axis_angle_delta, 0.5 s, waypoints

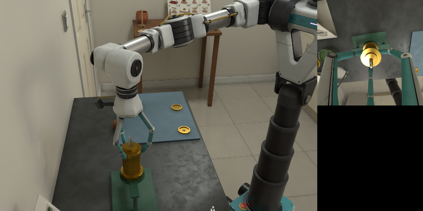R 718 -106 206, 0 0 -100, -91 -41 0, 59, tips 0 -34 197, 33 20 198, -31 20 198. Base. Camera 1084 532 831, -51 -68 -53, -80 60 0

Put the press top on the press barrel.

position: 0.1 -0.2 -0.3; rotation: 0.00 0.00 -1.00 70.2; gripper: 4.5; thumb: 0.0 4.0 -1.3; index: -5.7 -3.1 -2.7; middle: 5.6 -3.1 -2.8
base: 0.0 0.0 0.0
